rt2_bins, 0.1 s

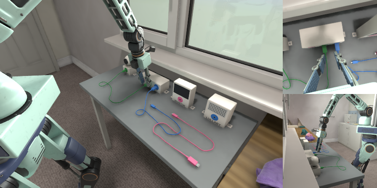R 417 430 83, 15 16 -98, 74 -67 0, 36. Base. Camera 423 -321 578, -3 79 -61, 100 0 -5

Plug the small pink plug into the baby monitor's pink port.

0 132 120 129 127 129 142 189 128 128 128
